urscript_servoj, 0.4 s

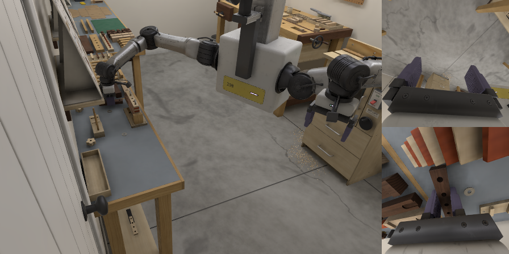R joints 105 91 -119 100 -93 77 44, 383 -588 28, 0 0 -100, 57 82 0, 23. L joints 10 114 12 123 122 -94 35, 322 410 316, 0 0 -100, 0 -100 0, 94. Torso joints 359. Base. Camera 1080 531 784, -62 -52 -59, -65 76 2
servoj([1.8406, 1.5811, -2.0780, 1.7418, -1.6155, 1.3374, 0.7691]) # right
rq_move(193) # right
servoj([0.1781, 1.9907, 0.2036, 2.1533, 2.1319, -1.6463, 0.6111]) # left
rq_move(0) # left
set_torso([0.359])
set_base([0.000, 0.000, 0.0000])

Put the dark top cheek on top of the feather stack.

servoj([1.8688, 1.4705, -1.9945, 1.7286, -1.5622, 1.4397, 0.4132]) # right
rq_move(255) # right
servoj([0.1797, 1.9900, 0.2026, 2.1545, 2.1320, -1.6471, 0.6118]) # left
